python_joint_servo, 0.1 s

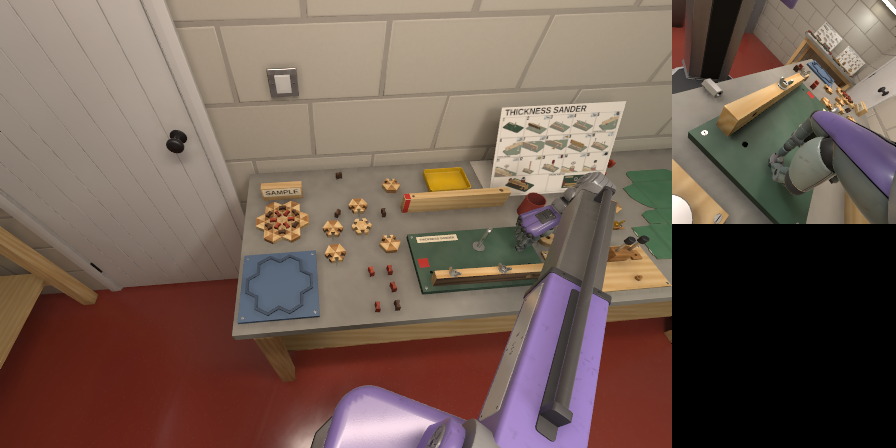R joints 19 82 298 23 -111 -141, 704 -167 46, 0 0 -100, -56 83 0, 0, tips 15 35 122, 15 64 122, 7 32 71, -8 29 65, -17 31 57. Torso joints 699. Base. Camera 27 195 831, 57 20 -80, 33 -94 0
arm.servo_j([0.332, 1.427, 0.298, 0.395, -1.943, -2.452])
arm.gripper.move(0.000)
arm.move_thumb(0.015, 0.035, 0.122)
arm.move_index(0.015, 0.064, 0.122)
arm.move_middle(0.007, 0.032, 0.071)
arm.move_ring(-0.008, 0.029, 0.065)
arm.move_little(-0.017, 0.031, 0.057)
torso.move(0.699)
base.move(0.000, 0.000, 0.000)

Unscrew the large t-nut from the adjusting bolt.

arm.gripper.move(0.011)
arm.move_thumb(0.015, 0.026, 0.122)
arm.move_index(0.015, 0.070, 0.123)
arm.move_middle(0.006, 0.034, 0.081)
arm.move_ring(-0.008, 0.030, 0.071)
arm.move_little(-0.017, 0.031, 0.062)
